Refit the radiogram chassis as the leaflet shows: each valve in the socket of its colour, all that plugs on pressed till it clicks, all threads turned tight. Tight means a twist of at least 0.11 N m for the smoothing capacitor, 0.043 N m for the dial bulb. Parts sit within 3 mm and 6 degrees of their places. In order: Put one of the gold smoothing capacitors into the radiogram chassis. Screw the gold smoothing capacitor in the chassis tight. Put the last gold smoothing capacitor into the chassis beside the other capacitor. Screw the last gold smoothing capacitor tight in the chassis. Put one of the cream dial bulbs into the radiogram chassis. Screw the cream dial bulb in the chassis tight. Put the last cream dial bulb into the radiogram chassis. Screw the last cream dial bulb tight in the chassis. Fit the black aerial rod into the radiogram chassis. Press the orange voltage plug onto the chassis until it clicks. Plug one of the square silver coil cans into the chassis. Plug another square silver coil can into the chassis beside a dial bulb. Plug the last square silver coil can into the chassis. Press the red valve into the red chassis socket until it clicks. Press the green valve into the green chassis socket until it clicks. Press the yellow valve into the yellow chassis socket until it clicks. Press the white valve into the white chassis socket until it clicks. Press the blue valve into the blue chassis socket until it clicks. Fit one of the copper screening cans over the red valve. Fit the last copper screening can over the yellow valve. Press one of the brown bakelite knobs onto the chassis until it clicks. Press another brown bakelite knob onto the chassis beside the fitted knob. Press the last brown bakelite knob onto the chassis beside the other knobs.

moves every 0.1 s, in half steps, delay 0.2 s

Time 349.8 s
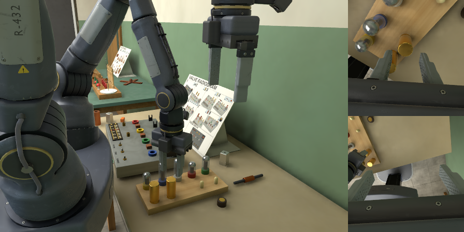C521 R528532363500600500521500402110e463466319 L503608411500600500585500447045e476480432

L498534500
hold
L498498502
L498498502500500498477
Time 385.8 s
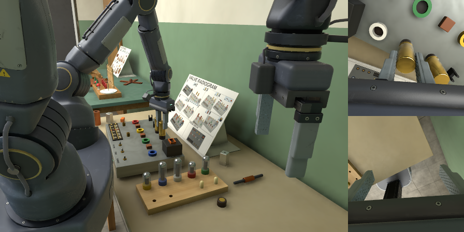C521 R540545328500600500500500400110e465468315 L493610500500600500431500572029e477484462

hold
hold
hold
L498500498498548500500
L498500498498594500500
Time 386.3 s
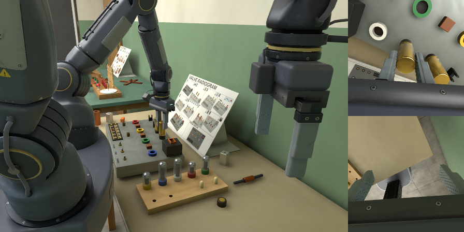C521 R540545328500600500500500400110e465468315 L493610500500600500431500572029e477484462

L498500498498614500500
L498500498500618500500
L498500498500618500500
L498500498500620500500
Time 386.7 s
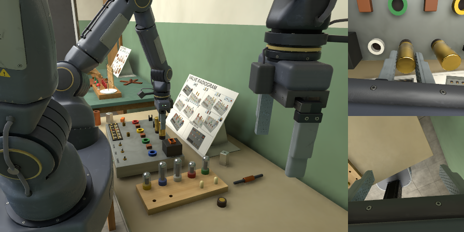C521 R540545328500600500500500400110e465468315 L493610500500600500487500599029e473483467

L498500498498616500500
L498500498498618500500
L498500498500620500500
L498500498500618500500e470504538
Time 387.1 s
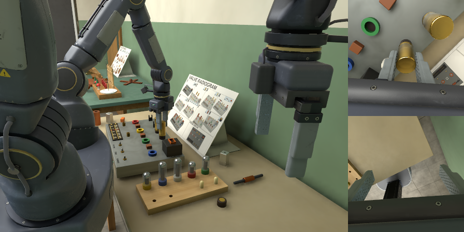C521 R540545328500600500500500400110e465468315 L493610500500600500567500575029e467482474

L498500496500618500500
L498500496500618500500
L498500496500618500500
L498500496500618500500
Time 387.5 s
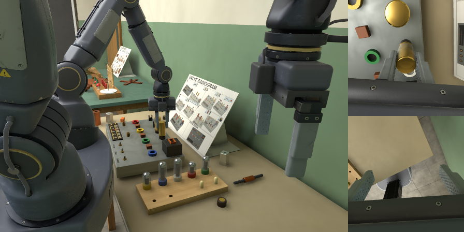C521 R540545328500600500500500400110e465468315 L493610500500600500600500499029e461482481

L498500496500618500500
L496500498500616500500
L496500498500616500500
L496500498500618502500
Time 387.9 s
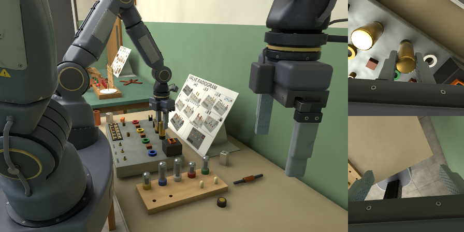C521 R540545328500600500500500400110e465468315 L493610500500600500565500424029e456483487

L496500498500618502500
L496500498500618500500
L496500498500616500500
L498500498500618500500
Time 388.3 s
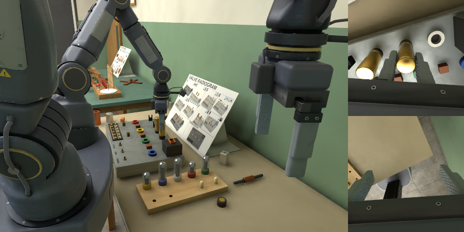C521 R540545328500600500500500400110e465468315 L493610500500600500485500401029e451485492

L498500498500620500500
L498500498500616500500
L498500498500616500500
L498500498500618500500
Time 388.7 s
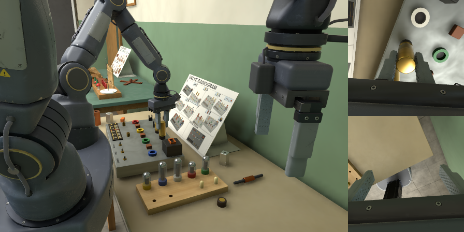C521 R540545328500600500500500400110e465468315 L493610500500600500415500447029e447487497

L498500498500616500500e480520526
L498500498500618500500
L498500498500618500500
L498500498500610500500
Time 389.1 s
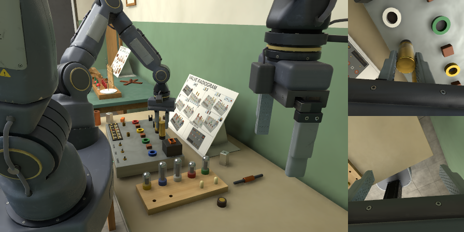C521 R540545328500600500500500400110e465468315 L493610500500600500402500518029e443491501

L498500498500572500500
hold
hold
hold
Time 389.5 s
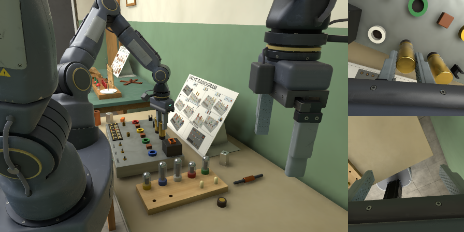C521 R540545328500600500500500400110e465468315 L493610500500600500440500580029e440494505

L498500498500500500510
L498500498500500500509
hold
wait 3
L500498500500492500500
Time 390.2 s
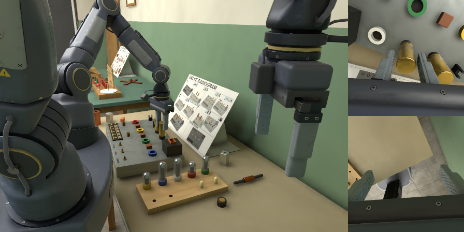C521 R540545328500600500500500400110e465468315 L493610500500600500440500580038e440494505

L500498500500476500500
L498498500500446500500
L498498500500412500500
L498498500500388500500
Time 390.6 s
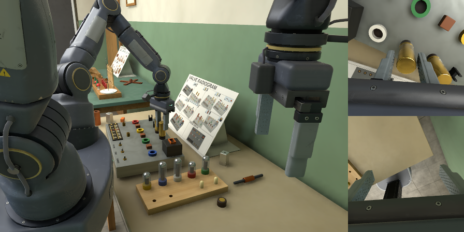C521 R540545328500600500500500400110e465468315 L493610500500600500434500575038e440494505

L500498500502376500500
L500498498502374500500
L498498498500376500500e516488482
L498498500500376500500
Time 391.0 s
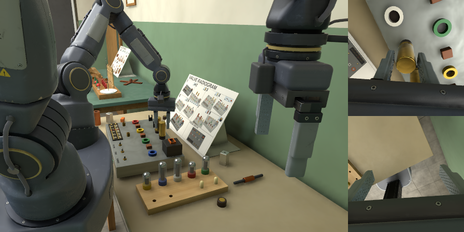C521 R540545328500600500500500400110e465468315 L493610500500600500400500500038e444490501

L498498500500380500500
L498498500500376500500
L498500498500376500500
L498500498500376500500
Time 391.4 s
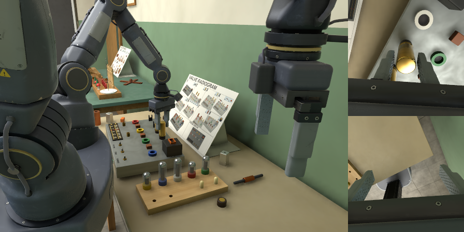C521 R540545328500600500500500400110e465468315 L493610500500600500438500422038e447488497

L498498500500378500500
L498498500500378500500
L498498498500380500500
L498500498500378500500
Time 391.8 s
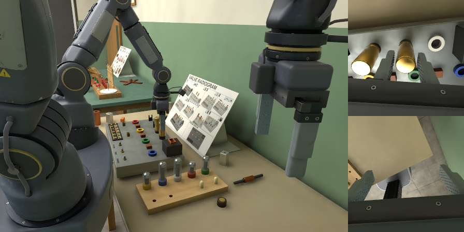C521 R540545328500600500500500400110e465468315 L493610500500600500512500401038e452485491

L498500500500378500500
L498498500500378500500e522496476
L498498500500376500500
L498498498500380500500
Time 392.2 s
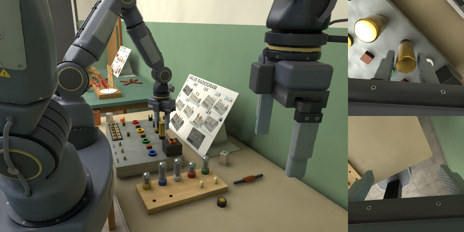C521 R540545328500600500500500400110e465468315 L493610500500600500590500457038e457483485

L500498498500380500500
L500500500500378500500
L498500500500378500500
L498498500500378500500
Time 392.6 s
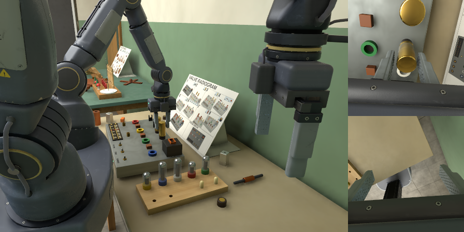C521 R540545328500600500500500400110e465468315 L493610500500600500594500533038e463482479

L498498500500376500500
L498498500500378500500e528504468
L498500498500378500500
L498500498500378500500
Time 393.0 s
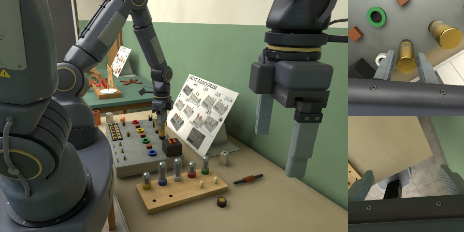C521 R540545328500600500500500400110e465468315 L493610500500600500523500597038e469482472

L498500500500378500500
L498498500502404500485
L498498500500450500500
hold
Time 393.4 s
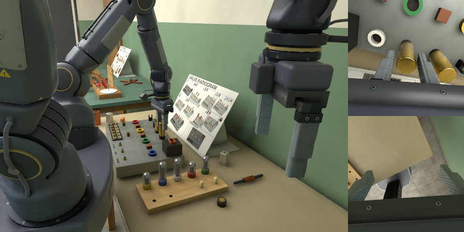C521 R540545328500600500500500400110e465468315 L493610500500600500440500580038e475484465

L498500500500500500500
hold
hold
L500500500500526500500
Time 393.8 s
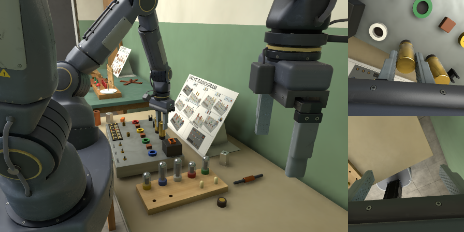C521 R540545328500600500500500400110e465468315 L493610500500600500430500572029e477485462

L498500498500572500500
L498500498500606500500e470490538
L500500498500616500500
L500500498500620500500
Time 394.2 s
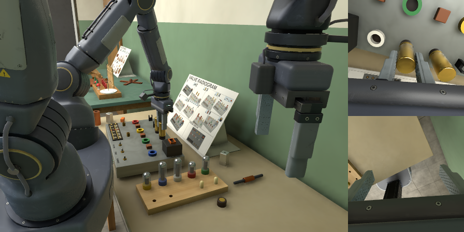C521 R540545328500600500500500400110e465468315 L493610500500600500457500590029e475484464

L500500498500616500500
L500500498500618500500
L500500498498618500500
L500500498498620500500
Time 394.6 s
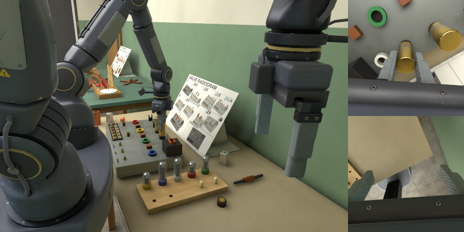C521 R540545328500600500500500400110e465468316 L493610500500600500530500595029e469482472

L500500496500618500500
L498500496500616500500
L498500496498620500500
L498500496498620500500e470506538
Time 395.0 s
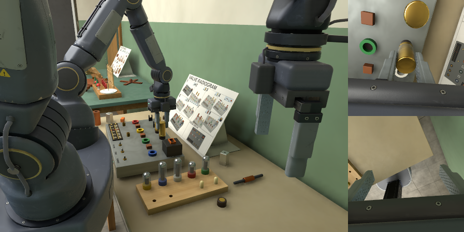C521 R540545328500600500500500400110e465468315 L493610501500600501595500531029e464482478

L498500496498620500500
L498500496500620500500
L498500496500616500500
L498500496500616500500
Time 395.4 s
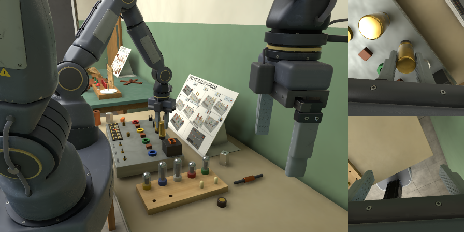C521 R540545328500600500500500400110e465468315 L493610501500600500590500457029e458483485

L496500496500618500500
L496500498500618500500
L496500498500620502500
L496500498500618502500
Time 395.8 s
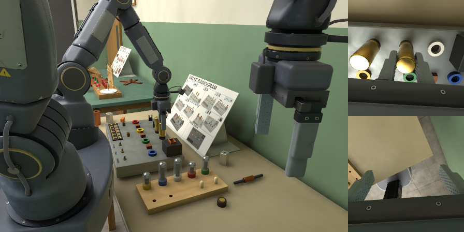C521 R540545328500600500500500400110e465468315 L493610500500600500517500401029e453484490

L496500498500618500500
L496500498500616500500
L498500498500616500500
L498500498500618500500
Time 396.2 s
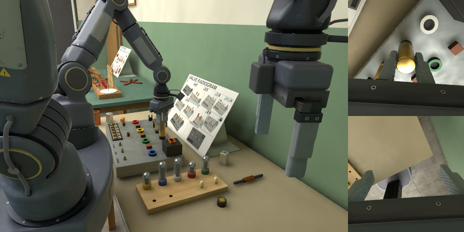C521 R540545328500600500500500400110e465468315 L493610500500600500437500423029e449487495

L498500500500618500500e478520526
L498500500500616500500
L498500500500618500500
L498500500500618500500
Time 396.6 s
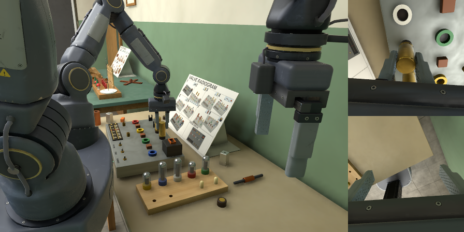C521 R540545328500600500500500400110e465468315 L493610500500600500401500486029e444490500

L498500500500618500500
L498500500500590500500
L500498500500546500500
hold
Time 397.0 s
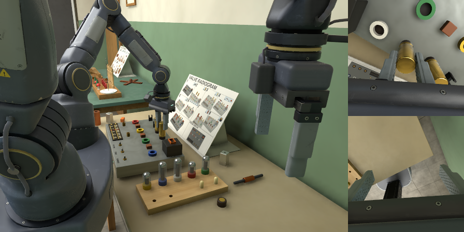C521 R540545328500600500500500400110e465468315 L493611500500600500431500572029e441493504

hold
hold
L500498500500500500510
L500498500500500500509
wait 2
L498500498
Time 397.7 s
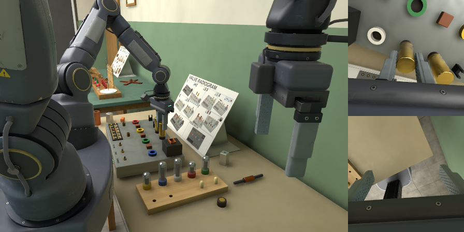C521 R540545328500600500500500400110e465468315 L493611500500600500440500580029e440494505

hold
L498498498500490500500
L498498500500476500500
L498498500500448500500
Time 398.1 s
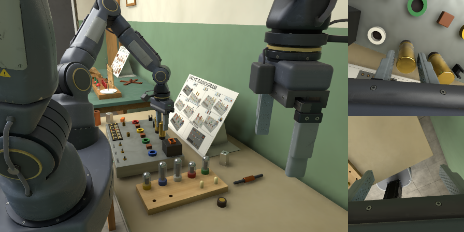C521 R540545328500600500500500400110e465468315 L493611500500600500440500580038e440494505

L498498498500410500500
L500498498500386500500
L498498498502378500500e516486484
L498498500502378500500
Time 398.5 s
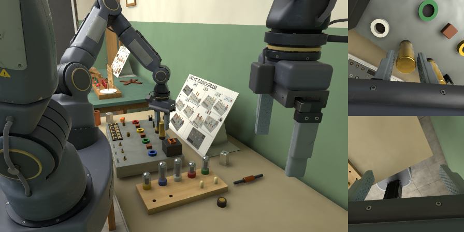C521 R540545328500600500500500400110e465468316 L493611500500600500415500552038e441493503

L498500500500374500500
L500500500500376500500
L498498498500378500500
L498498498500376500500
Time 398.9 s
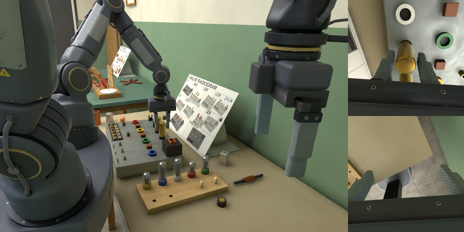C521 R540545328500600500500500400110e465468315 L493611500500600500406500466038e445490500

L498498500500376500500
L498498500500376500500
L500498500500376500500
L498498498500376500500
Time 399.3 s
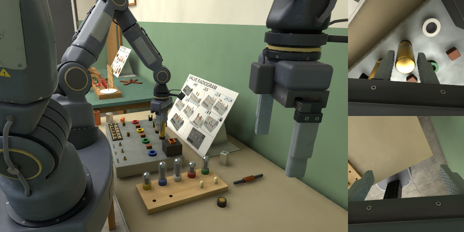C521 R540545328500600500500500400110e465468315 L493611500500600500456500410038e450487495

L498498498500378500500
L498498498500376500500
L498500500500378500500
L498500500500376500500
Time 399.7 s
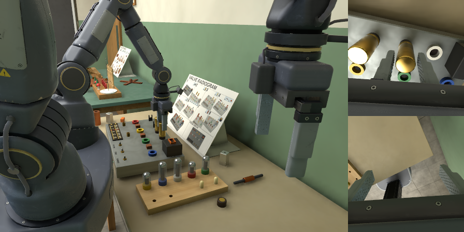C521 R540545328500600500500500400110e465468315 L493611500500600500543500410038e455484489

L498498500500378500500
L498498500500378500500e524498474
L498500498500378500500
L498500498500378500500
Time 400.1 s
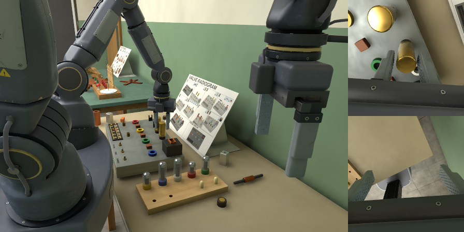C521 R540545328500600500500500400110e465468315 L493610500500600500599500489038e460483483

L498498500500380500500
L498498500500378500500
L498498500500378500500
L498500498500378500500e528504468
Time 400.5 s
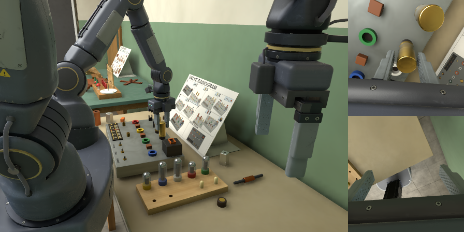C521 R540545328500600500500500400110e465468315 L493611500500600500571500570038e466482476

L500500500500380500500
L498500500500378500500
L498498500500378500500
L498498498500406500485
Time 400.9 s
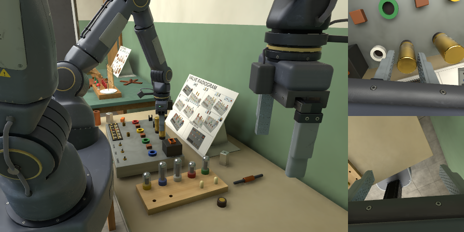C521 R540545328500600500500500400110e465468315 L493611500500600500500500600038e472483469

L498498500500454500500
L498500500
hold
hold
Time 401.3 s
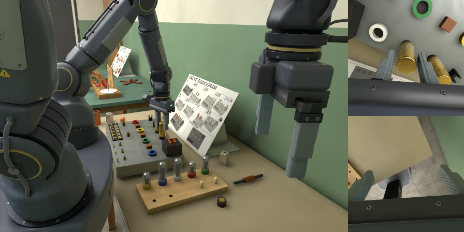C521 R540545328500600500500500400110e465468315 L493610500500600500431501572038e477485463

L500498500500500500500
hold
hold
L498498500500526500500
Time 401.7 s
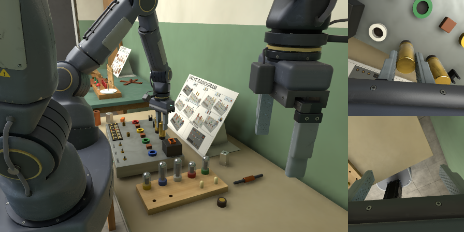C521 R540545328500600500500500400110e465468315 L493611500500600500431500572029e477485463

L498498500500572500500
L498498500500606500500
L500498498500616500500e468490538
L500498498500616500500
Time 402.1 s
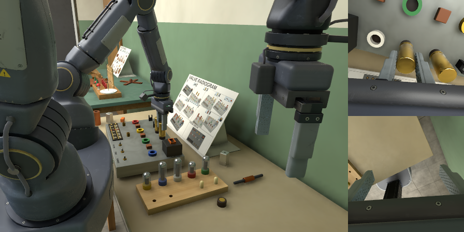C521 R540545328500600500500500400110e465468315 L493611500500600500458500591029e475484465

L500498498500618500500
L500498498500616498500
L500498498500616498500
L500498498500618500500
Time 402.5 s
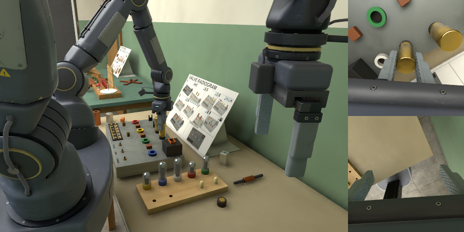C521 R540545328500600500500500400110e465468316 L493611500500600500541500591029e469483473

L500498496500618500500
L500498496498618500500
L498498496498618500500
L498498496498618500500
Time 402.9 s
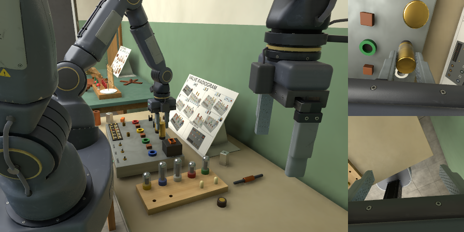C521 R540545328500600500500500400110e465468315 L493611501500600500595500530029e464482479

L498498496498618500500
L498498496500616500500
L498498496500618500500e472510532
L498498496498616500500
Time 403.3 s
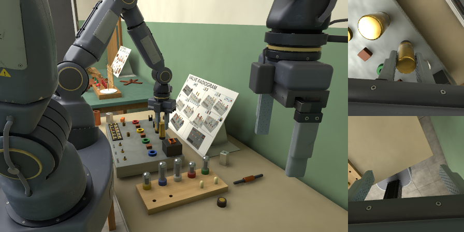C521 R540545328500600500500500400110e465468315 L493611501500600500585500448029e458483485

L496498496500616500500
L496498496500620500500
L496498498500618502500
L496498498500616502500
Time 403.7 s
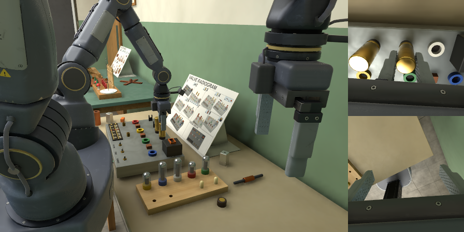C521 R540545328500600500500500400110e465468315 L493611500500600500528500404029e453485491

L496498498500618500500
L496498498500616500500
L498498498500616500500
L498498498500616500500
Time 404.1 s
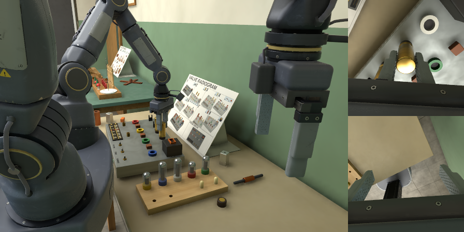C521 R540545328500600500500500400110e464468315 L493611500500600500436500423029e448487496

L498498500500618500500
L498498500500618500500
L498498500500616500500
L498498500500618500500e480520524
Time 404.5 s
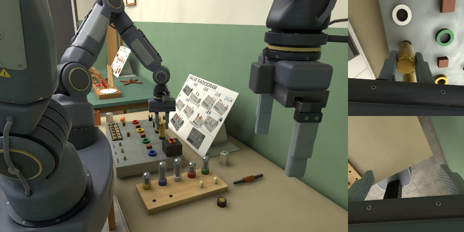C521 R540545328500600500500500400110e464468315 L493611500500600500401500487029e444490500

L498498500500616500500
L498498500500592500500
L498498498500548500504
L498498498
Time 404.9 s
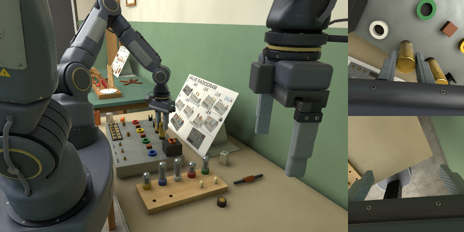C521 R540545328500600500500500400110e465468315 L493611500500600500430500572030e440494505

hold
hold
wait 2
L498498498500502500512
hold
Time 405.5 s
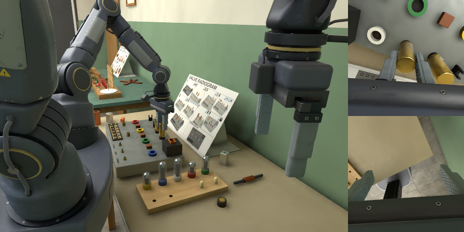C521 R540545328500600500500500400110e465468315 L493611500500600500439500579029e440495506

hold
hold
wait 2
L500472500
L502446494500494500500
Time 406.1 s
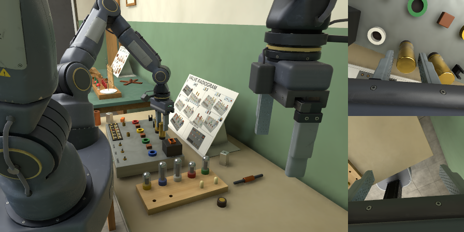C521 R540545328500600500500500400110e465468315 L493611500500600500440500580041e440495506

L518436468500472498500
L536452438500446500489
L554474416500424500500
L560500406500414500500
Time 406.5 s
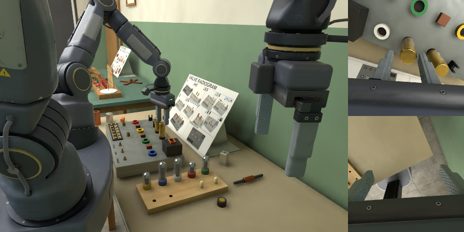C521 R540545328500600500500500400110e465468315 L494603498500600500434500575041e438489502

L562512402500410500500
L562512400500408500500e586514468
L562512400500408500500
L562512402500408500500
